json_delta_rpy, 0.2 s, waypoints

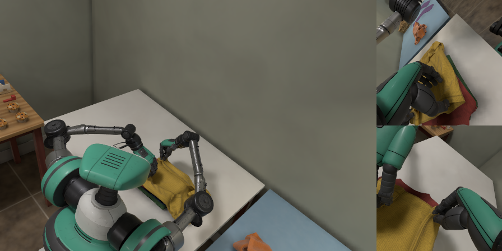R 565 110 109, -12 0 -99, 1 100 0, 0, tips 14 42 125, 22 53 126, 4 52 126, -12 47 121, -28 49 109. L 424 113 110, 16 0 -99, 0 100 0, 42, tips 15 -19 124, 21 -75 125, 4 -75 125, -12 -76 122, -28 -77 109. Base. Camera -341 -497 1197, 69 39 -61, 60 -78 18

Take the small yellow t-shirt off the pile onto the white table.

{"right": {"position": {"x": -4.2, "y": 0.2, "z": 6.6}, "rotation": {"roll": -0.1, "pitch": 1.9, "yaw": 0.0}, "thumb": {"thumb_x": 6.7, "thumb_y": 42.2, "thumb_z": -25.2}, "index": {"index_x": -3.9, "index_y": -26.0, "index_z": -13.2}, "middle": {"middle_x": 0.6, "middle_y": -12.9, "middle_z": -7.1}, "ring": {"ring_x": 0.0, "ring_y": -0.1, "ring_z": 0.0}, "little": {"little_x": 0.2, "little_y": -0.1, "little_z": -0.1}}, "left": {"position": {"x": -6.9, "y": -0.9, "z": 13.2}, "rotation": {"roll": -0.5, "pitch": 0.6, "yaw": 0.0}, "thumb": {"thumb_x": -0.1, "thumb_y": -0.1, "thumb_z": 0.0}, "index": {"index_x": 0.0, "index_y": -0.2, "index_z": 0.0}, "middle": {"middle_x": 0.0, "middle_y": 0.0, "middle_z": 0.3}, "ring": {"ring_x": 0.0, "ring_y": -0.2, "ring_z": 0.0}, "little": {"little_x": 0.0, "little_y": -0.2, "little_z": 0.0}}}
